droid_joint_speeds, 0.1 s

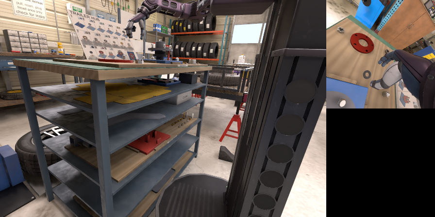R joints 72 64 -70 102 99 -62 -27, 489 -210 996, -1 0 -100, 50 86 -1, 51, tips 13 8 104, 20 71 105, 6 71 105, -8 34 56, -18 33 50. Torso joints 686. Base. Camera 86 562 891, 28 -91 -30, -95 -31 5

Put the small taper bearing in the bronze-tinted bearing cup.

[0.02, -0.61, -0.11, -0.38, -0.58, 0.17, 0.81, 0.36, 0.000, 0.000, 0.000, 0.000, 0.000, 0.000, 0.000, 0.000, 0.000, 0.001, -0.001, -0.012, 0.000, 0.000, 0.000, 0.000, 0.000, 0.000, 0.00]
